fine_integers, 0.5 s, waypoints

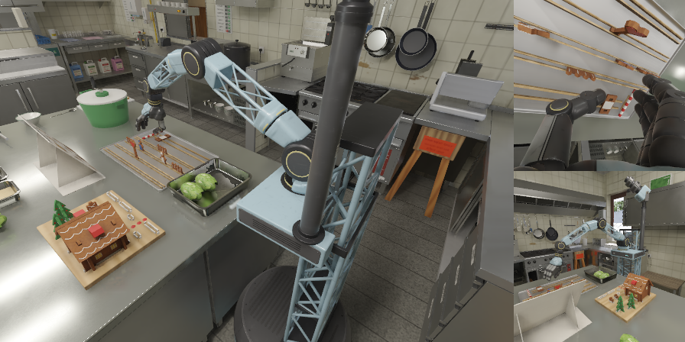R 995 -48 139, 27 1 -96, 93 27 26, 50, tips 0 0 169, 30 82 178, 0 73 178, -30 83 178. Base. Camera -221 695 794, 47 -68 -57, -81 -59 3
99453,-4842,13949,17594,23304,2468,4979,0,-48,16917,3034,8229,17790,0,7261,17792,-3034,8257,17807,0,0,0

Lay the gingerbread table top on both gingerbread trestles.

104915,-14693,10546,20708,20661,2757,4986,0,-36,16921,3034,8141,17755,0,7219,17759,-3034,8249,17814,3,2,1
